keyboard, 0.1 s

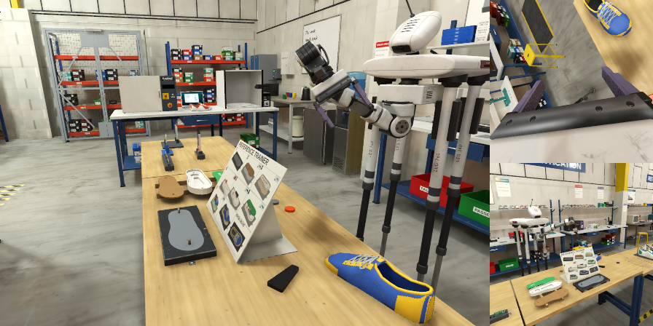R 308 116 912, 49 77 -41, -84 54 -1, 110. Base. Camera 513, 0 28 96, 100 1 0

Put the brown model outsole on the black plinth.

B 17 -7 -1.8
